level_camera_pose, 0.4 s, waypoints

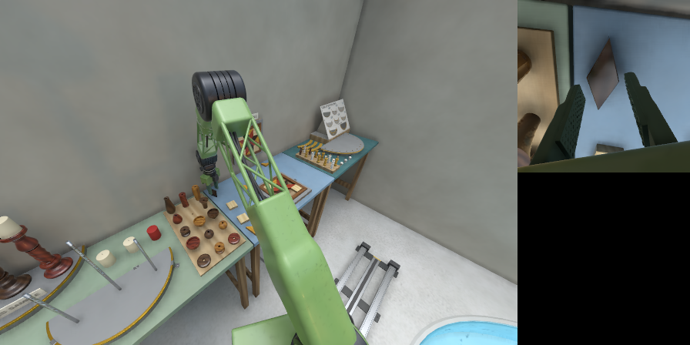R -272 695 781, 0 100 1, 46 0 89, 47. Base. Head -12 36. Camera 721, 0 58 81, 100 0 0
R432674445500600501546500589047 B500500500 E500500

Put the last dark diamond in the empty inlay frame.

R432677445500600501546500589047 E501500
